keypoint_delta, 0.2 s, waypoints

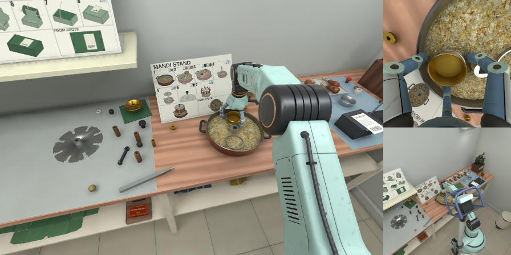R 210 599 609, 9 99 7, -67 11 -74, 87, tips 0 -52 146, 44 25 146, -45 26 146. Base. Head -1 48. Camera 656, 0 74 67, 100 0 0

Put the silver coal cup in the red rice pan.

R500499500503499503497500497t500499500i502501500m500500500
